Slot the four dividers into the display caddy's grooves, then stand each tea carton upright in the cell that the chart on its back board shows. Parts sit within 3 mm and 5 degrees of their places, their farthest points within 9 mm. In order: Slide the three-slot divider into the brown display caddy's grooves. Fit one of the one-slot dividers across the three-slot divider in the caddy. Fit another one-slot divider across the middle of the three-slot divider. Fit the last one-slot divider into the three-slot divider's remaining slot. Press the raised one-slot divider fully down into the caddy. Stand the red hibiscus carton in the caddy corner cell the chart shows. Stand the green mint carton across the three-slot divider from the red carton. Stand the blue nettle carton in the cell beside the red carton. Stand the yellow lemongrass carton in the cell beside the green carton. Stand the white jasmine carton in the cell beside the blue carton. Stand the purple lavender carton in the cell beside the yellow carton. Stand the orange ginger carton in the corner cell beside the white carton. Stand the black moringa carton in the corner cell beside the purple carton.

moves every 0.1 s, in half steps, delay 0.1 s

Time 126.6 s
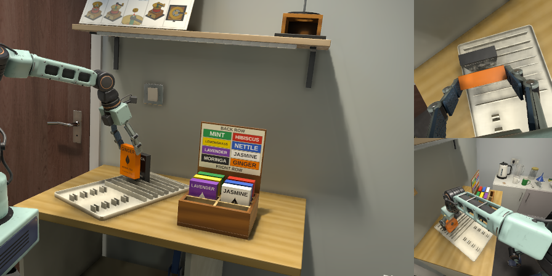C512 R434582590528589536579500439086e356509500

R551444440500496500500
R557452432500492500500
R560460427499492501500
R562464422499492501500
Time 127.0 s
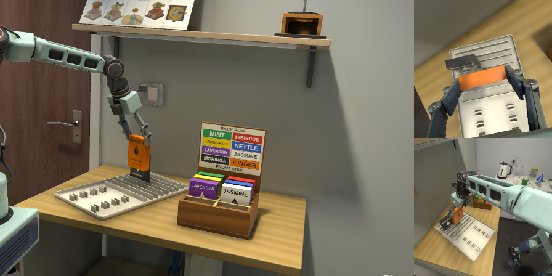C512 R446571576526589538582501443086e361497494

R561468421500490500500
R562470420500490500500
R563474421497490500500e541462477
R565478422497490500500e543468479
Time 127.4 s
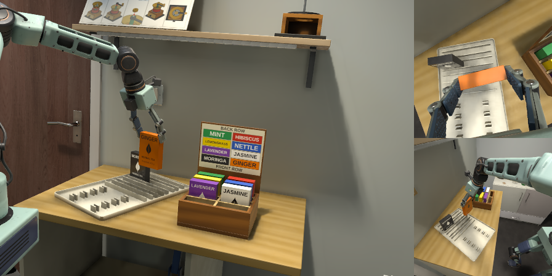C512 R460564558523589540586501449086e369486487

R565480422499490501500e549468477
R568480423500492500500
R569482424500492500500
R569486427497490500500
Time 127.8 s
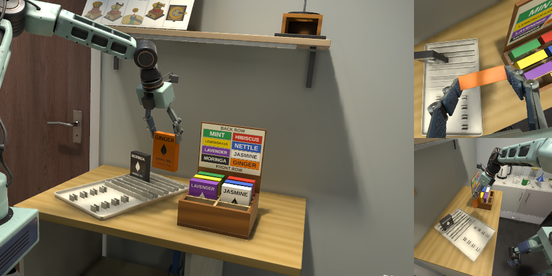C512 R475560542520589542590501456086e381479482

R573490426497490500500
R574492427500490500500
R577496430500490500500
R580500433500490500500e574510501
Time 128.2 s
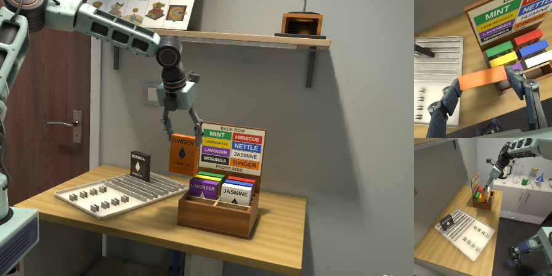C512 R492558526516589542593500463086e396477479

R582508439499492499500
R585514445499492499500
R589522449500492500500
R587530456500492500500
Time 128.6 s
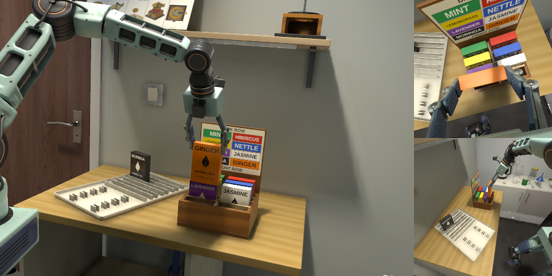C512 R511561513513589543595500470086e415483480

R581540470501494499500
R570546479
R550540490
R529528496
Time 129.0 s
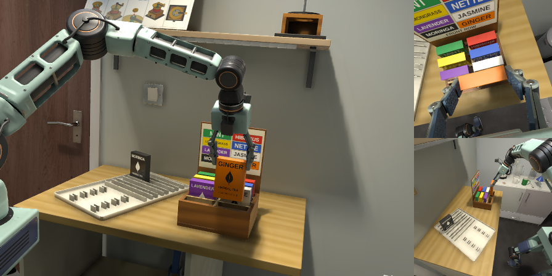C512 R526570508511589544596501473086e431492480

R511512501
R503504500499500499500
hold
hold
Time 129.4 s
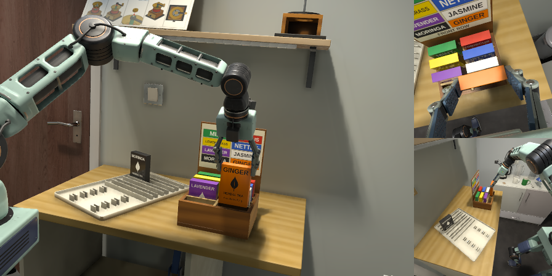C512 R528572508512589544596500473086e433493480

R499506501
R497514500501500499500
R497530500503500500500
R500542500e508516512
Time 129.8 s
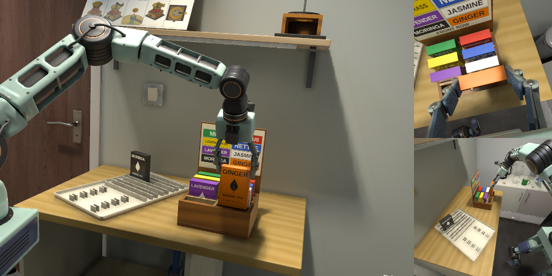C512 R527574508513589544596500473086e433493480

R501550499
R500552500
R500550500
R500546500
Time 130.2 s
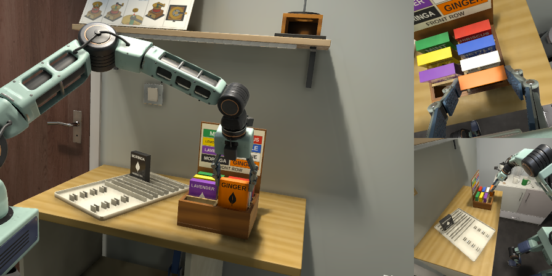C512 R527586508512589545596500473086e435498483

R500534500
R500520500
hold
hold
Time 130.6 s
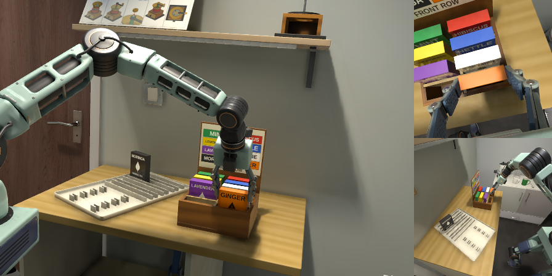C512 R528592508512589545596500473086e436500484

hold
R500500500500500500513
hold
hold
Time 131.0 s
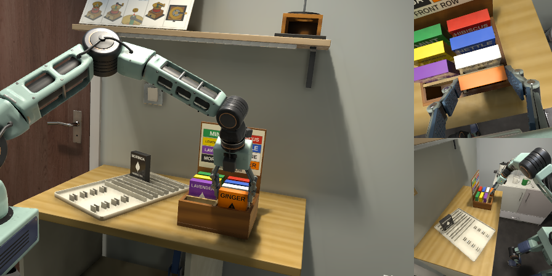C512 R528592508512589545596500473097e436500484

hold
R500494500
R500482500
R497468503
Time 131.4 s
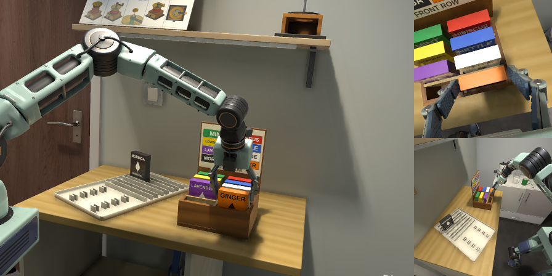C512 R528590508512589545596500473099e436499483

R493464507
R481466520
R463476539
R445484558500500500503
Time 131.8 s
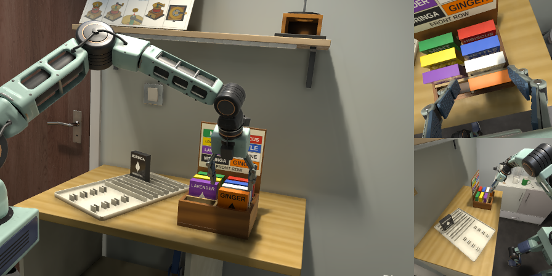C512 R523583513512588545596500473099e430495484

R434490570
R428492576500502500500
R427496577500504500500e428488525
R427496577500508500500e425494525
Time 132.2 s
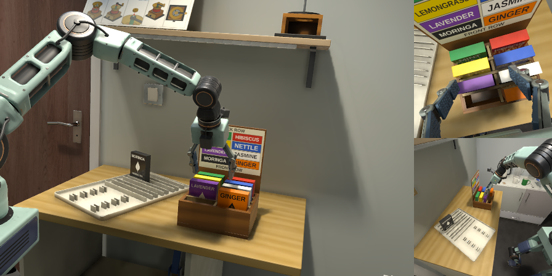C512 R507581529513588545596500471102e415490489

R428498576500514500500
R428498576500518500500
R428500576500518500500
R428500576499516501500
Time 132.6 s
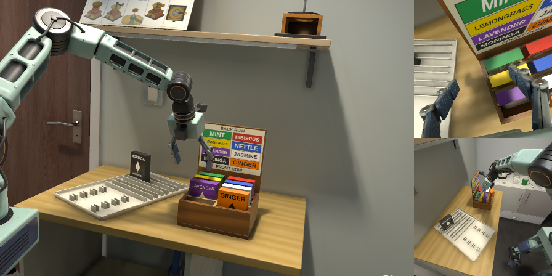C512 R491581545519588543592500460102e398490493

R427500577499516501500
R430498577500518500500
R430500577500518500500
R430500577500518500500
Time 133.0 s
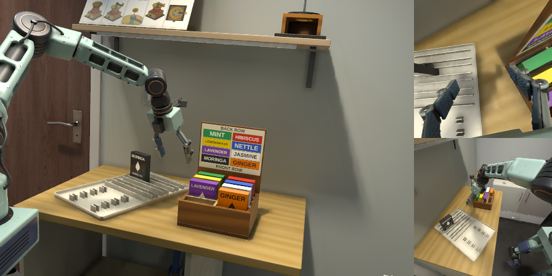C512 R475581562524589539585500448102e383494497

R428500576500516500500
R427498577501514499500
R430498577501510499500
R428498579
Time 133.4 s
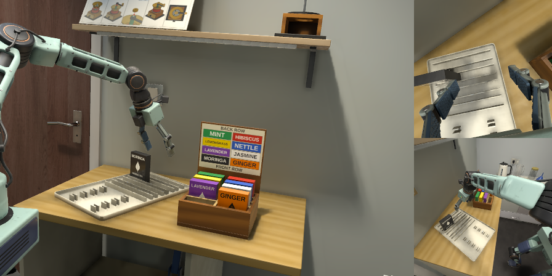C512 R459581579528589536579499439102e371502501

R428500579
R431504576
R438508572
R449512560
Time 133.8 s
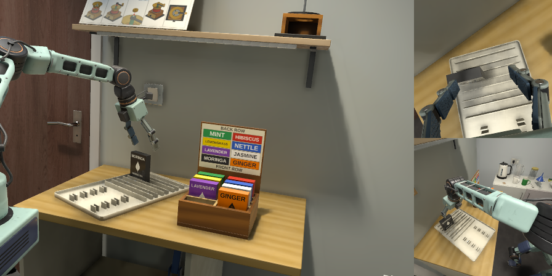C512 R444582595528589536579499439102e366511504

R468514539
R485512519
hold
hold
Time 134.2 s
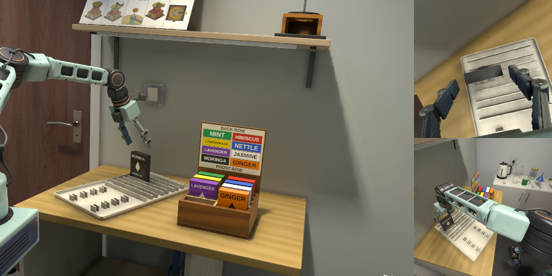C512 R439584601528589536579500439102e366515506

hold
R501508501
R503518503
R504532504501500501500
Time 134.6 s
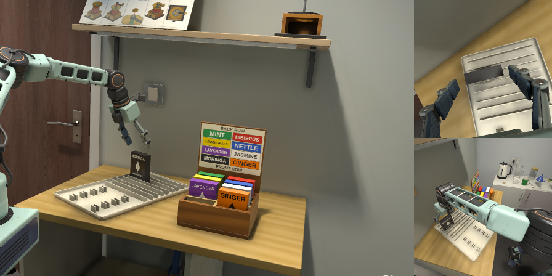C512 R440586601528589536579500439102e366515506

R505540506
R504534504
R503524503
R500512500
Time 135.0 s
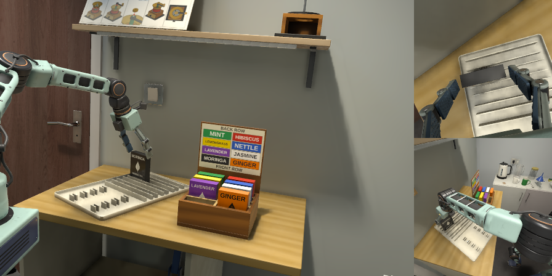C512 R440593602527589536579501439102e367518508

hold
hold
R500498500500500500486
hold
hold
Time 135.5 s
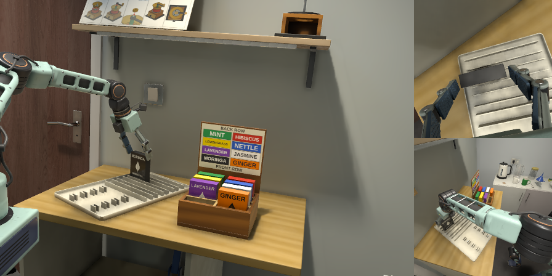C512 R440593602527589537579501439100e367518508

hold
R500500500500500500496
hold
R500500500500500500496
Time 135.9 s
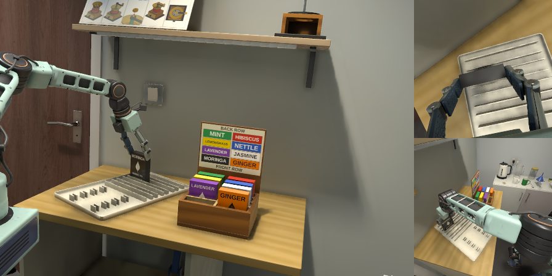C512 R440593602528589537579501439087e367518508

hold
hold
R500488500
R500472500
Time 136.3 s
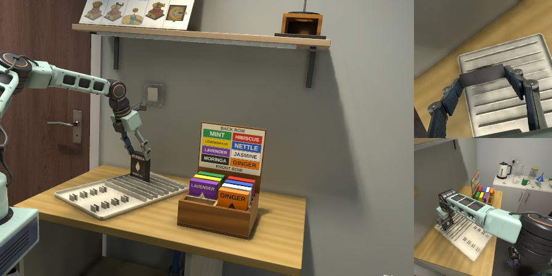C512 R440592602527589536579501439086e367518508

R500454500
R502448493
R511452471
R524462443500498500500e488458478
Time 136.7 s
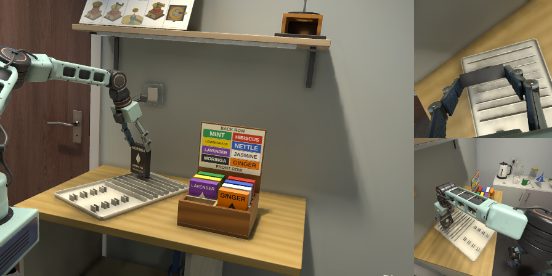C512 R441582599528589537579501439086e367512505

R531472421500494500500e486448470
R534478407500492500500
R536482400497490500500
R536486400497488500500
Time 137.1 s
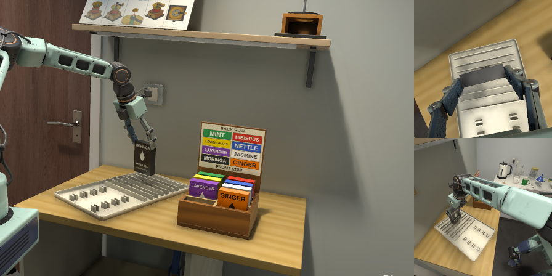C512 R449577580525589539583501444086e365499497

R538488398497488500500
R536488400499490501500
R537488401497490500500
R540490401497488500500
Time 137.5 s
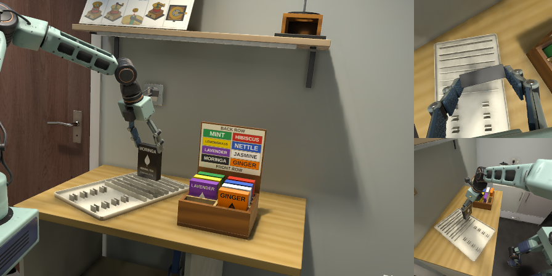C512 R457574558522589540587500452086e370485486

R544488403497488500500e535456461
R547488403499490501500e537462464
R548488408499488501500
R555488409499488499500
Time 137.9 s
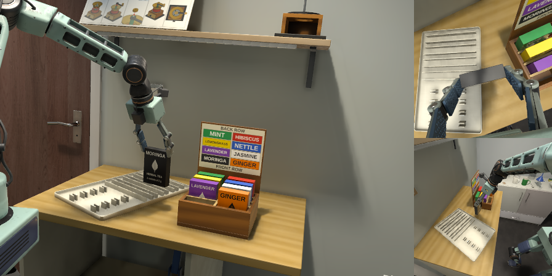C512 R468571537518589542592500460086e379476477

R561486412499488499500
R565486420497488500500
R576488429499490501500
R584492440499490501500e572512511
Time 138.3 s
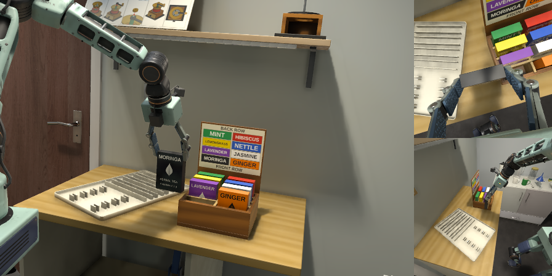C512 R483568519515589543595500468086e393472472

R588498458499492499500e574526525
R586506479499494499500e574534531
R564512496
R539514505
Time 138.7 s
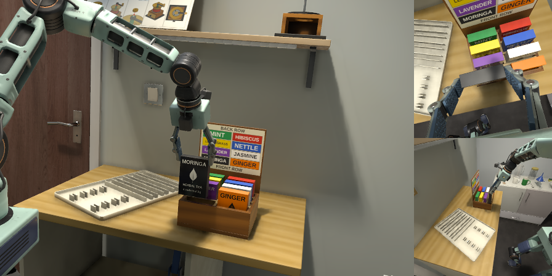C512 R500569513512589543596500473086e408479478

R517506506
hold
hold
hold
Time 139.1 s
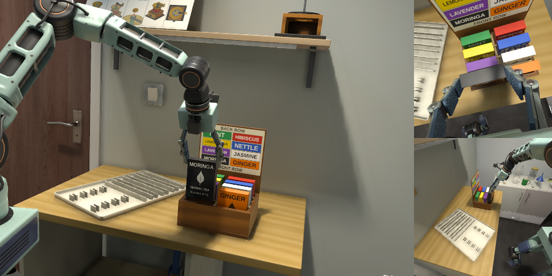C512 R503570514513589543596499473086e410480479

R499506501
R497516503501500499500
R497530503
R500540500
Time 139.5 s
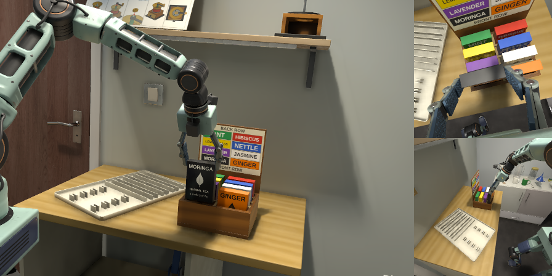C512 R502573515513589544596499473086e410481480

R500548500
R501552501
R500552500
R501544499
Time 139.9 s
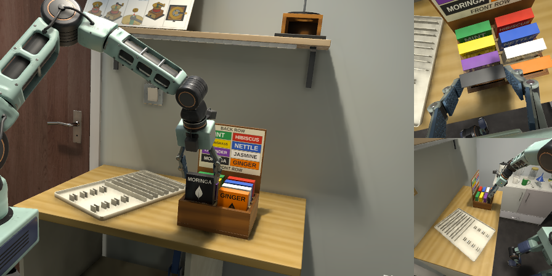C512 R502585515513589544596499473086e414484482

R500532497
R500520500
R499510501
hold
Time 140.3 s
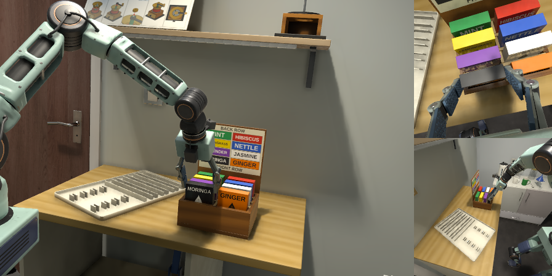C512 R502590515513589544596499473086e415486484

hold
hold
R500498500500500500504
hold
R500494500
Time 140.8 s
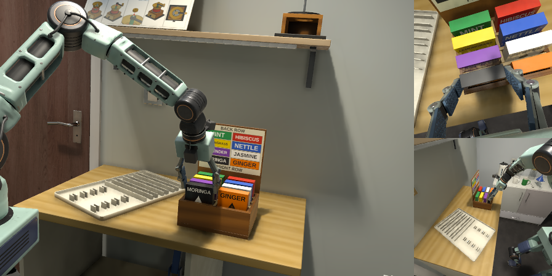C512 R502590515513589544596499473090e415486484

R500486500
R500474500e492494497
R500462500e487490495
R499450499e486484488
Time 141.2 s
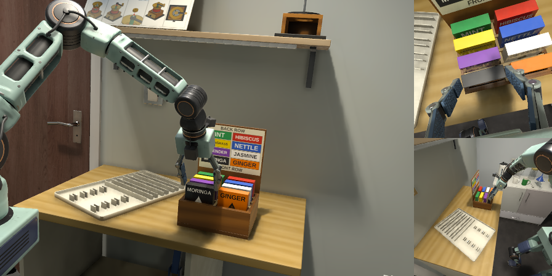C512 R502585515513589544596499473090e413484483

R499440496e483478481
R497430484e479472473
R490424468e476466465
R485430454501500501514e475464458
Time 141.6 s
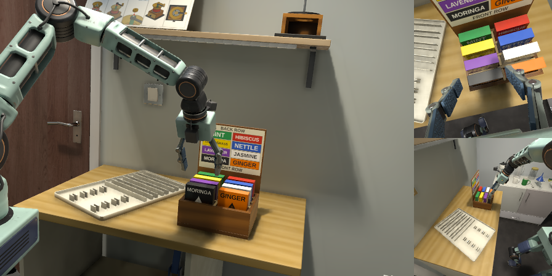C512 R502571512514589544596499473090e408478477

R481444447e478466458
R485460454
R490476468
R494490481
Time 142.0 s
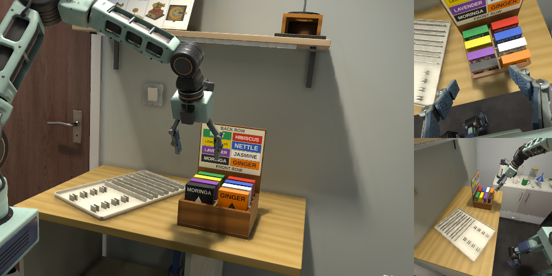C512 R498560502514588545596499473104e405472469

R499496493
hold
hold
hold
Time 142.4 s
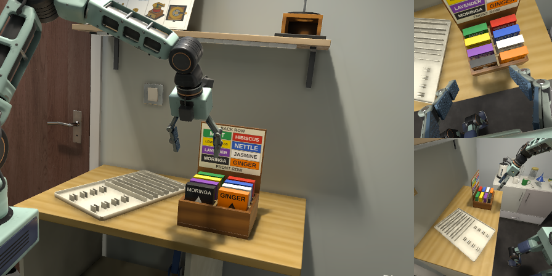C512 R498559500513589544596499473104e404472468

hold
hold
hold
hold
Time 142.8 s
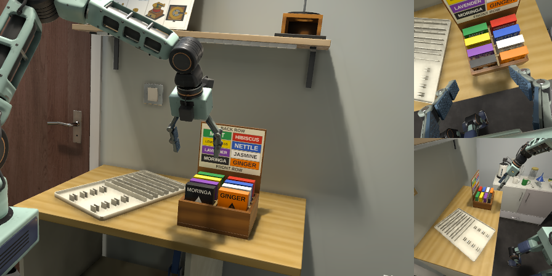C512 R498559500513589544596499473104e404472468

hold
hold
hold
hold
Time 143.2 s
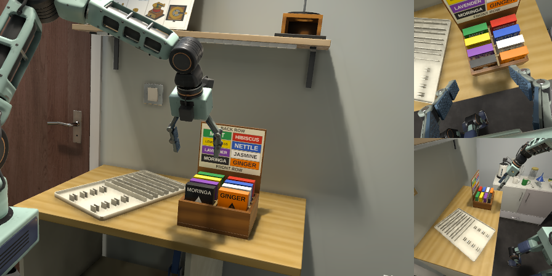C512 R498559500513589544596499473104e404472468

done
